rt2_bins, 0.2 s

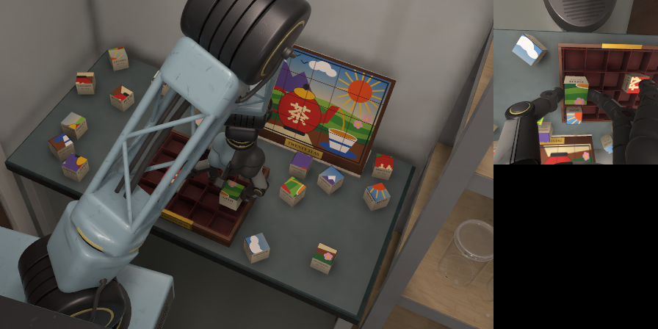R 492 -141 114, 1 4 -100, 18 98 5, 40, tips 0 -33 176, 30 114 166, 0 31 178, -30 113 166. Base. Camera -281 -322 1242, 60 12 -79, 27 -96 6

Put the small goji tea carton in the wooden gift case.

0 128 127 123 128 128 128 212 128 128 128 128 128 128 128 128 128 128 128 128 128 128 128
